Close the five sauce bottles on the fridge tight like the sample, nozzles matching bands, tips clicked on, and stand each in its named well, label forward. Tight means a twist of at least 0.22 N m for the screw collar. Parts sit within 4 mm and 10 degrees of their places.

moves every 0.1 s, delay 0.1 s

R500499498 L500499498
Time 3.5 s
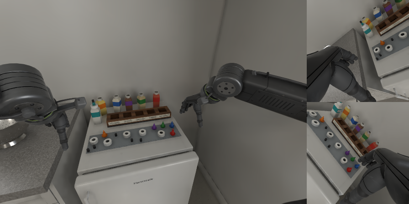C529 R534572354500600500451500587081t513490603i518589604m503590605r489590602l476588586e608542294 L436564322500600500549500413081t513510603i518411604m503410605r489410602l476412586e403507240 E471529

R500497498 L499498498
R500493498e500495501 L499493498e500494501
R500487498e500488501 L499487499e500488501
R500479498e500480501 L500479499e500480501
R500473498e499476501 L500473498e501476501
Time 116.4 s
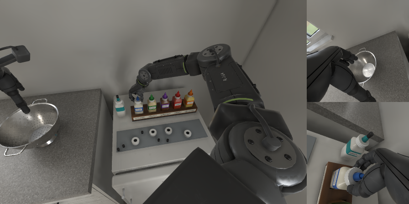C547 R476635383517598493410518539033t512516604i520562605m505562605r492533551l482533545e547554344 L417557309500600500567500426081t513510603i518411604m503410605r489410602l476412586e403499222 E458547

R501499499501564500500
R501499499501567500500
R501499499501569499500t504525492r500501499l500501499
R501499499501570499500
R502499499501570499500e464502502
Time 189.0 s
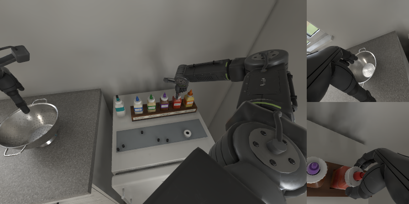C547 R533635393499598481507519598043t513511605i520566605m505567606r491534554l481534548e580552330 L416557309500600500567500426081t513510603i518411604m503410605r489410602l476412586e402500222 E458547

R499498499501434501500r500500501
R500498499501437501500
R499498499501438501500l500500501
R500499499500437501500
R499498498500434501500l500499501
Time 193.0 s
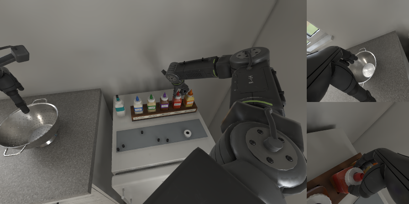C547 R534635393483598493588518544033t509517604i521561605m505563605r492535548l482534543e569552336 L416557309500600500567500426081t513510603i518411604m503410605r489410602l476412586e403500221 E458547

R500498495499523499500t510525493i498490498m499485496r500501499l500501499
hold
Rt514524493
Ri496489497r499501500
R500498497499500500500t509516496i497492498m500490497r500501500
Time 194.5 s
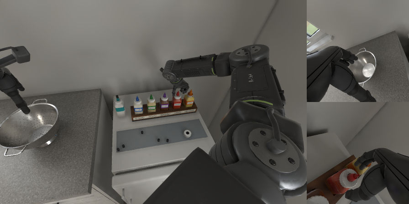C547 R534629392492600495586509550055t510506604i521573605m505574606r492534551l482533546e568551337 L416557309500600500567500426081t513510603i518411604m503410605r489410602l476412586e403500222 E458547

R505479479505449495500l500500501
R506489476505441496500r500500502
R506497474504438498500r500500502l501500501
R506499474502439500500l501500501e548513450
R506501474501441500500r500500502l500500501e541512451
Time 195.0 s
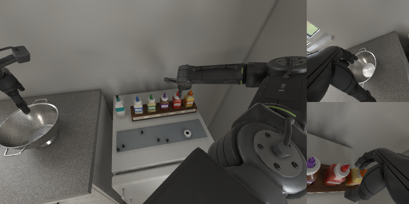C547 R536623383500600499517501599054t512506604i520573605m505573606r492534554l482533548e592553320 L416557309500600500567500426081t513510603i518411604m503410605r489410602l476412586e402500222 E458547

R506503474501443501500l500500501e532510456
R506510475500446501500l500500502
R507516475500448501500
R507522475500451501500
R507525476500453501500e503493496
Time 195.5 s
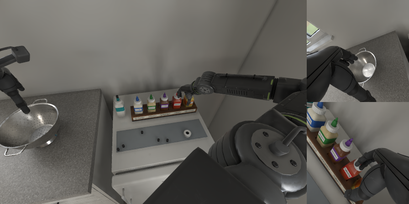C547 R538628372501600499440501580054t512506604i520573605m505573606r492534555l482533550e601553307 L416557309500600500567500426081t513510603i518411604m503410605r489410602l476412586e402500222 E458547

R508528476500456501500
R507528477501459502500
R507528476500461502500
R506528476500463501500e493506511
R506528476500466501500e490501516
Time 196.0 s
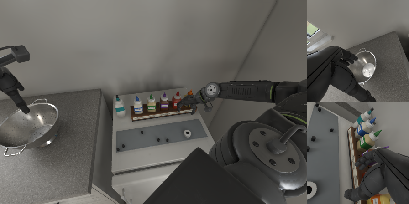C547 R541640362500600500405500531054t512506604i520573605m505573606r492534555l482533550e600555308 L416557309500600500567500426081t513510603i518411604m503410605r489410602l476412586e402500222 E458547

R506528476500468500500e487498520
R506528476500471500500e485497522
R506528475500473500500e484496523
R506528475500476500500e482498523
R506525478501479500500
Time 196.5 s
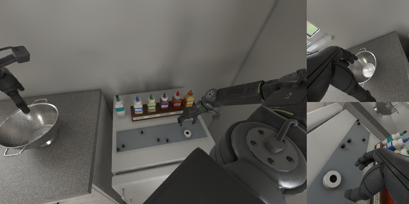C547 R544652353500600500400500491054t512506604i520573605m505573606r492534555l482533550e596554315 L416557309500600500567500426081t513510603i518411604m503410605r489410602l476412586e402500222 E458547

R504519483501485500500
R503512488500490500500
R502506492
R501502496
hold
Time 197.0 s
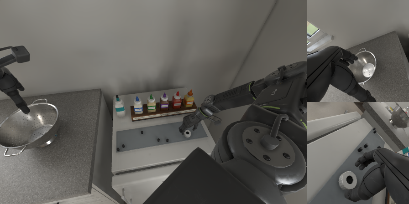C547 R546659348500600500404500473054t512506604i520573605m505573606r492534555l482533550e591555321 L416557309500600500567500426081t513510603i518411604m503410605r489410602l476412586e402500222 E458547

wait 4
R500498499
hold
hold
hold
R500506499t501505501i500497500m500496500
R500513499t501506501i500496500m500495500
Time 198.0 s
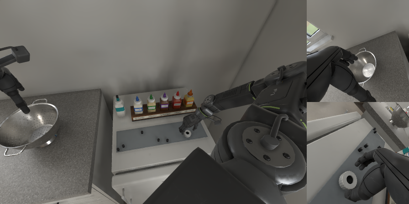C547 R546659348500600500404500473054t512506604i520573605m505573606r492534555l482533550e590555321 L416557309500600500567500426081t513510603i518411604m503410605r489410602l476412586e402500222 E458547

R500516500t501505500i500496500m500495500e486506512
R499514499t500503500i500495500m500495500e489507509
R500509498t500503500i500495500m500495500e496507503
Rt500503500i500495500m500494500e498504501
Rt500504500i500495500m500494500
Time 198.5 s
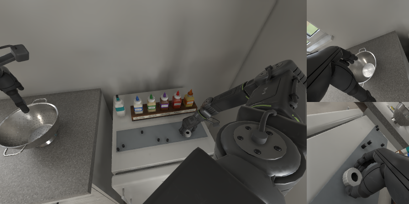C547 R546664348500600499404500473039t513513605i520565606m505564606r492534555l482533550e587557324 L416557309500600500567500426081t513510603i518411604m503410605r489410602l476412586e403500222 E458547

Rt500505500i500495500m500497500
Rt500500499i500494500m500500499
R499499499t500504499i500498500m500497499
Rt501510498i499497499m500494498r500500498l500500499
R500498499t501513498i499496499m500494499l501500498
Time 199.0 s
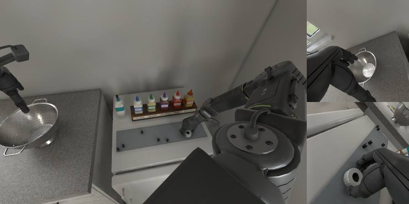C547 R546664348500600500404500473035t513513604i520561606m505561605r492534555l482533550e587557324 L416557309500600500567500426081t513510603i518411604m503410605r489410602l476412586e402500222 E458547

R500492500r500500497
R501483504i500495499m500494498l501500498
R502468514m500493498r500500498l500500498
R504455526500501500500r500500498l500500498e513486489
R506445539500502500500e510486491
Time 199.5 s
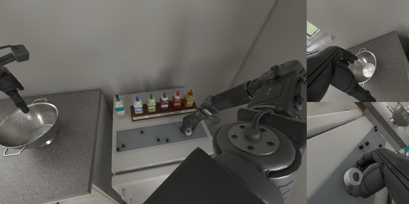C547 R546657351500600500404500473034t513515604i520561605m506561605r492534552l482533547e590554321 L416557309500600500567500426081t513510603i518411604m503410605r489410602l476412586e402500222 E458547

R507441548500503500500t501514498i499494499m499493498r500500498l500500498e504488497 Le501498502
R508441554500503500500t501516498m499492498r500500498
R508442555500503500500t501516497i499493499r500500498l500501498
R508445556500503500500r500501498
R508451555500503500500m500491497
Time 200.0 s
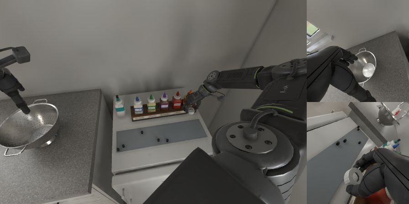C547 R549633372500600500403500477033t513515605i520561606m505561605r492534549l482534544e590551321 L416558309500600500567500426081t513510603i518411604m503410605r489410602l476412586e402500222 E458547

R507463554500503500500l500501499
R507476550500503500500
R504489540r499501499
R502497527501502499500
R501500514
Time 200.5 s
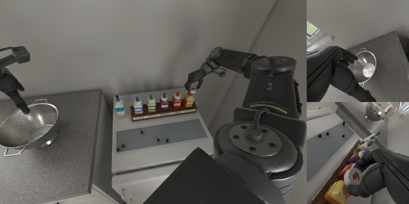C547 R552621394499600499402499481033t513515605i520561606m505561605r491535547l482535543e577556332 L416558309500600500567500426081t513510603i518411604m503410605r489410602l476412586e402500222 E458547

R500499505
Rt500513498i499494499m500493498r500501499
Rt500511498i499495498m500494498
Ri499495499
hold
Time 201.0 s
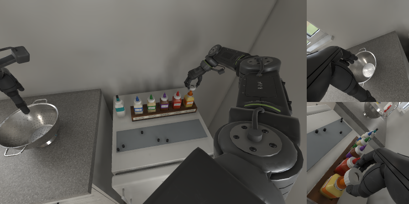C547 R552621397500600500402500482033t513515605i520561605m505561605r491536547l482535543e575557333 L416557309500600500567500426081t513510603i518411604m503410605r489410602l476412586e402500222 E458547

R499503498
R499506498
R499513497
R500518498
R500523498
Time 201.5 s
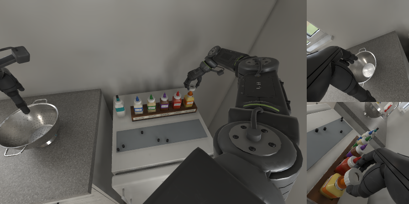C547 R552625396500600500402500482034t513515605i520561605m505561605r491536547l482535543e574559333 L416558309500600500567500426081t513510603i518411604m503410605r489410602l476412586e402500222 E458547

R500523498
R500520498
R500515498
R500510498
R500505498500504500500
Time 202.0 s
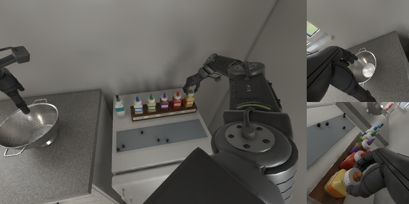C547 R552633396500600500402500482034t513515605i520561605m505561605r491536547l482535543e570563335 L416558309500600500567500426081t513510603i518411604m503410605r489410602l476412586e403500222 E458547

R500501498500523500500
R500500498500545500500
R501500498500562500500t501514498i499494499m500492499
R501500497501567500500t501515497m500492498
R500499498501558500500t501516497i499493499m500491498
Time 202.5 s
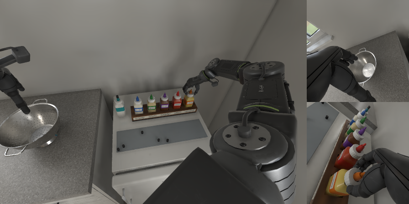C547 R552635397501600499406501533033t512515605i520561605m505561605r491536547l482535543e585555326 L416557309500600500567500426081t513510603i518411604m503410605r489410602l476412586e403500222 E458547

R499500498501547501500i499493498
R499500499501538501500t502515497
R499500498501535501500
R499499497501534500500
R499499497501534501500
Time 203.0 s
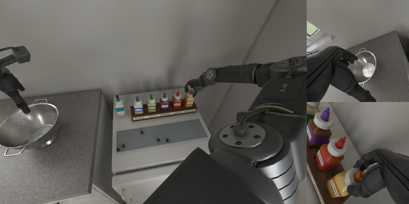C547 R553635397501600499442501582033t512515604i520560605m506561605r491536547l482535543e591550321 L416558309500600500567500426081t513510603i518411604m503410605r489410602l476412586e403500222 E458547

R499499498501534500500
R499500499500536500500
R499500499500546500500
R500500500501557500500t504515497
R501500500501566499500
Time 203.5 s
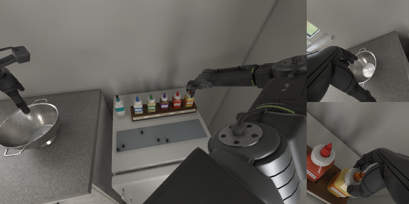C547 R552635396500600499492501600033t511515604i520560605m506561605r491536547l482535543e590550321 L416558309500600500567500426081t513510603i518411604m503410605r489410602l476412586e402500222 E458547

R501500500501568499500
R500499499501557499500
R499499498500542499500e477513518
R499499498500530499500
R500499498500525499500
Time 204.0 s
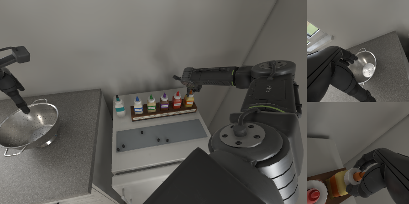C547 R553635397499600500574501567033t513515604i520561605m506561605r491536547l482535543e581557329 L416557309500600500567500426081t513510603i518411604m503410605r489410602l476412586e403500222 E458547

R500500498500524499500
R500500498500523499500e479498514
R499499499500516500500
Rt500515497i499493499
hold
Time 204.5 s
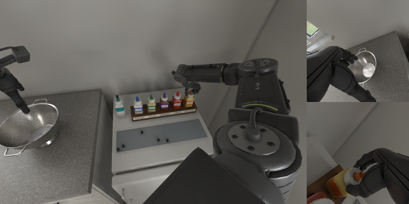C547 R553635397500600500591500541033t514515604i520561605m506561605r491536547l482535543e574558334 L416558309500600500567500426081t513510603i518411604m503410605r489410602l476412586e403500222 E458547

Rt500510498i499495499m500493498
R500499498t501512498
R500499498t500509499i500496500m500494499
R500499498500498500500t500503500i500499500m500498500
R500499498500497500500t500499500i500501500m500501500
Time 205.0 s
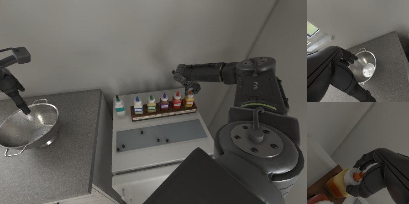C547 R553635397500600500591500541034t513514605i520561605m506561606r491536547l482535543e574558333 L416558309500600500567500426081t513510603i518411604m503410605r489410602l476412586e403500222 E458547

R500499499500495500500i500501500m500501500
R500499499500490500500t500499500i500502500m500502500
R500499499498473502500t500498500i500502500m500502500
R500499499497454504500t500497500i500503500m500503500
R501499499495440505500t500498500
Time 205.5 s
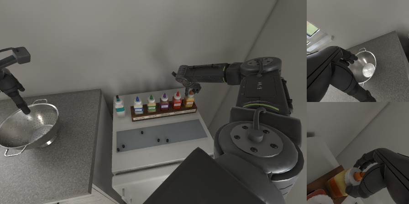C547 R553635397498600498576503565040t513512605i520565605m506565606r491536547l482535543e580556330 L416558309500600500567500426081t513510603i518411604m503410605r489410602l476412586e403500222 E458547

R501499498494435505500
R500498498493434504500m500501500r500500501l500499503
R500498499494434503500t500501500r500498505
R499498500494437501500
R499498501495439500500r500500503
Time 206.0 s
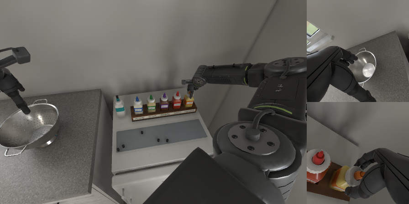C547 R552636396502599485490515598043t513512605i520566605m506567606r491534551l481534546e588552323 L416558309500600500567500426081t513510603i518411604m503410605r489410602l476412586e402500222 E458547

R499498500497440500500r500500502l500500501
R499498499499439501500
R499498499500437501500t499500500r500500502l500500501
R498498498500436501500r500500501l501500501
R498498498500434501500e471513521
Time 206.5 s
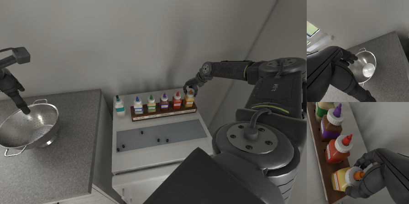C547 R553636397515598489422519559042t513512605i520566605m506567606r491534553l481534547e586554325 L416558309500600500567500426081t513510603i518411604m503410605r489410602l476412586e402500222 E458547

R498498498500434501500r500499501l500500501
R499497498501433501500
R500498497500434500500r500500501l500500501
R500499496500449500500r500500501
R499499497499471500500r500500501
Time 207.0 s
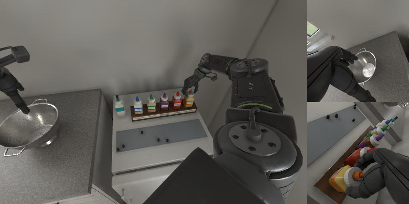C547 R553635397515599507409517462042t512512605i520566605m506567606r492534554l482534548e568561336 L416557309500600500567500426081t513510603i518411604m503410605r489410602l476412586e403500222 E458547

Rl500500501
hold
R501499497
Rl501499501
hold
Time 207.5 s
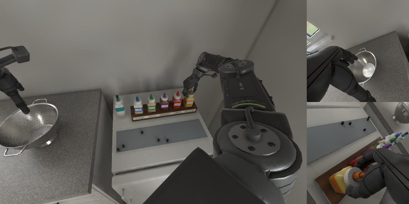C547 R553635397515599508413517453042t512512605i520566605m506567606r492534555l482533550e565563338 L416557309500600500567500426081t513510603i518411604m503410605r489410602l476412586e403500222 E458547

hold
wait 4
Rt500504500i500496500m500495500
R500499497501502500500t500505500i500495500m500494500
R500499497501503500500t500505500i500495500m500494500
R500498497500505500500t500501500i500499500m500499500
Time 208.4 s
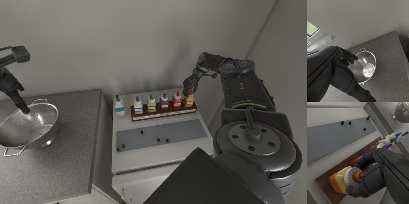C547 R553635397515599508412517455036t512514605i520563606m506563606r492534555l482533550e566562337 L416557309500600500567500426081t513510603i518411604m503410605r489410602l476412586e403500222 E458547

R500498498500510500500t501511498i499496499m500495498r500500499l500500499
R500499499500518500500t502521495i499491498m499491496r500500498l500500498
R500499499500536499500t503527492i499488497m499487495r500500497e525487488
R500499499500553499500t503521495i499490498m499489497l501500498
R501499499500565500500t503523494i498489498m500488497r500500498l501500498
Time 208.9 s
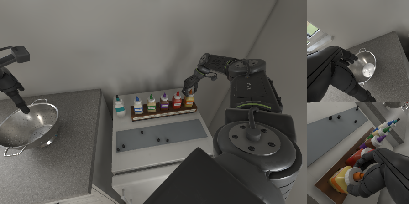C547 R553635397518598501402518490033t512516604i521562605m505562605r492533553l482533548e574559333 L416557309500600500567500426081t513510603i518411604m503410605r489410602l476412586e403500222 E458547

R501499499501569501500t503524493i498488497m500487496r500500498
R501499499501568501500r500500498l500500498
R501499499501566500500r500500498
R501499499501563500500
R501499499501562500500r500501498l500501498
